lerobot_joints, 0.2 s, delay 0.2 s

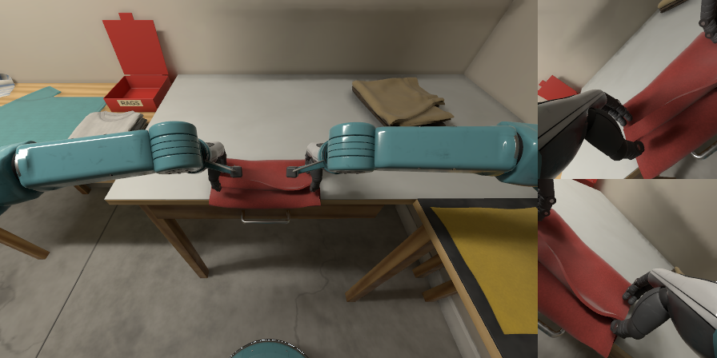R joints 94 35 -96 116 43 -80 88, 521 -108 881, 2 0 -100, 100 0 2, 42, tips 15 18 124, 21 76 125, 4 76 125. L joints 85 39 -86 118 40 -84 81, 521 123 882, 2 0 -100, -100 0 -2, 42, tips 16 -18 124, 21 -75 126, 4 -76 126. Torso joints 244. Base. Head 0 50. Camera 171 0 1293, 64 0 -77, 0 -100 0
{"right_j1.pos": 94.4, "right_j2.pos": 35.4, "right_j3.pos": -96.4, "right_j4.pos": 116.4, "right_j5.pos": 43.0, "right_j6.pos": -79.7, "right_j7.pos": 87.8, "right_grip.pos": 44, "right_thumb_x.pos": 15.5, "right_thumb_y.pos": 18.3, "right_thumb_z.pos": 124.3, "right_index_x.pos": 20.8, "right_index_y.pos": 75.5, "right_index_z.pos": 125.4, "right_middle_x.pos": 4.3, "right_middle_y.pos": 75.7, "right_middle_z.pos": 125.5, "left_j1.pos": 85.5, "left_j2.pos": 38.5, "left_j3.pos": -85.9, "left_j4.pos": 117.8, "left_j5.pos": 39.6, "left_j6.pos": -83.7, "left_j7.pos": 80.5, "left_grip.pos": 44, "left_thumb_x.pos": 15.5, "left_thumb_y.pos": -18.2, "left_thumb_z.pos": 124.1, "left_index_x.pos": 20.9, "left_index_y.pos": -75.4, "left_index_z.pos": 125.5, "left_middle_x.pos": 4.0, "left_middle_y.pos": -75.7, "left_middle_z.pos": 125.6, "t1.pos": 243.6, "forward.pos": 0.0, "left.pos": 0.0, "turn_left.pos": 0.0, "pan.pos": 0.0, "tilt.pos": 50.0}

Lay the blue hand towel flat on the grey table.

{"right_j1.pos": 95.6, "right_j2.pos": 34.4, "right_j3.pos": -96.8, "right_j4.pos": 114.2, "right_j5.pos": 47.2, "right_j6.pos": -78.8, "right_j7.pos": 86.3, "right_grip.pos": 44, "right_thumb_x.pos": 15.5, "right_thumb_y.pos": 17.6, "right_thumb_z.pos": 124.5, "right_index_x.pos": 20.9, "right_index_y.pos": 76.1, "right_index_z.pos": 125.3, "right_middle_x.pos": 4.3, "right_middle_y.pos": 75.2, "right_middle_z.pos": 125.3, "left_j1.pos": 85.8, "left_j2.pos": 37.2, "left_j3.pos": -85.2, "left_j4.pos": 115.4, "left_j5.pos": 43.1, "left_j6.pos": -84.0, "left_j7.pos": 79.1, "left_grip.pos": 44, "left_thumb_x.pos": 15.4, "left_thumb_y.pos": -17.7, "left_thumb_z.pos": 124.3, "left_index_x.pos": 20.7, "left_index_y.pos": -76.2, "left_index_z.pos": 125.1, "left_middle_x.pos": 4.0, "left_middle_y.pos": -76.2, "left_middle_z.pos": 125.1, "t1.pos": 244.0, "forward.pos": 0.0, "left.pos": 0.0, "turn_left.pos": 0.0, "pan.pos": 0.0, "tilt.pos": 49.9}
